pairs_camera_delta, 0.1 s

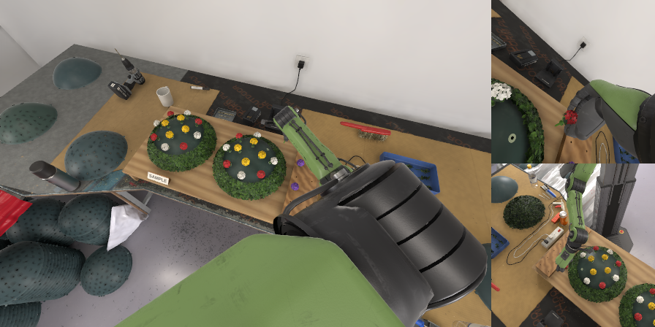R 188 -125 883, 13 57 81, 38 -79 49, 25, tips 15 27 124, 24 66 125, 7 67 125, -10 40 64. Head -33 60. Camera 939, 0 -50 -87

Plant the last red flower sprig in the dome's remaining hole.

position x=-21 y=+4 z=-7 rotation rx=-4.0 ry=+1.7 rz=+7.9 grip=-2 thumb thumb_x=+0 thumb_y=+1 thumb_z=+0 index index_x=+0 index_y=+0 index_z=+0 middle middle_x=+0 middle_y=-1 middle_z=+0 ring ring_x=+0 ring_y=+0 ring_z=+0 | head pan=+0.1 tilt=+0.0
